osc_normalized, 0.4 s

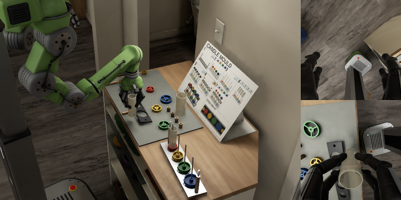R 389 -171 118, -2 0 -100, -97 26 2, 15, tips 19 -15 146, 18 16 146, -18 16 146, -18 -17 146. L 362 479 249, 0 0 -100, 61 -79 0, 126, tips 18 74 147, 18 -74 147, -18 -74 147, -18 74 147. Base. Camera -302 -1359 1200, 44 66 -61, 83 -55 0

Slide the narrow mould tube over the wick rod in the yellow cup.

[0.320, -0.405, 0.296, -0.038, 0.035, 0.000, 1.00, 0.000, 0.000, 0.000, 0.000, 0.000, 0.000, 0.000, 0.000, 0.000, 0.000, 0.000, 0.000, 0.002, 0.000, -0.001, 0.000, 0.000, 0.000, -1.00, 0.000, 0.000, 0.000, 0.000, 0.000, 0.000, 0.000, 0.000, 0.000, 0.000, 0.000, 0.000, 0.000, 0.000, 0.000]
